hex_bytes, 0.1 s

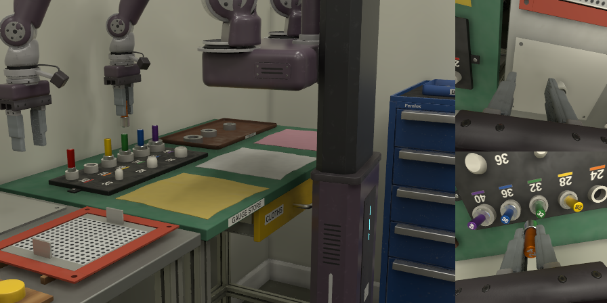R -279 278 1633, 0 100 1, -51 1 -86, 17. L -405 272 1222, 1 100 0, -51 1 -86, 44. Base. Camera 1262, 0 23 97, 100 1 0

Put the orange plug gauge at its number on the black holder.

80F90A7FE800800800FFF800800800800800800879800800800
